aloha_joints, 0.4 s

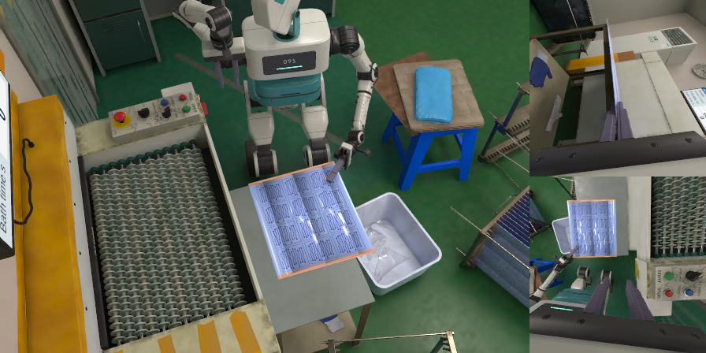R joints 166 21 -138 64 -28 115 -153, 377 -227 1158, 0 0 -100, 0 -100 0, 39. L joints -20 25 -20 92 -16 30 -61, 422 128 567, 80 -60 0, 0 0 100, 1. Torso joints 165. Camera 1590 -163 2361, -56 1 -83, 10 99 -6
[-0.357, 0.444, -0.346, 1.597, -0.275, 0.530, -1.066, 0.01, 2.890, 0.360, -2.413, 1.121, -0.485, 2.015, -2.673, 0.30, 0.165]

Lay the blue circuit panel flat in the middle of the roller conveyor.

[-0.347, 0.448, -0.362, 1.574, -0.240, 0.545, -1.100, 0.00, 2.901, 0.362, -2.433, 1.148, -0.475, 1.994, -2.675, 0.30, 0.197]
